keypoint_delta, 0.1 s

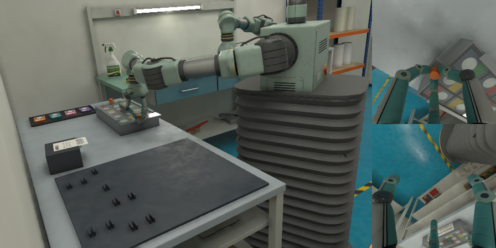R 183 279 1459, 0 100 0, -62 -1 -79, 142, tips 0 -82 147, 71 41 147, -71 41 147. L -232 401 1261, 0 100 -1, -98 0 -21, 19, tips 0 18 146, 15 -8 146, -14 -8 146. Base. Camera 478, -3 34 94, 100 8 0

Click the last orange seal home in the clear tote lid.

R500500500 L500501500493500498507500501t500504500i504499500m496499500 B500500500
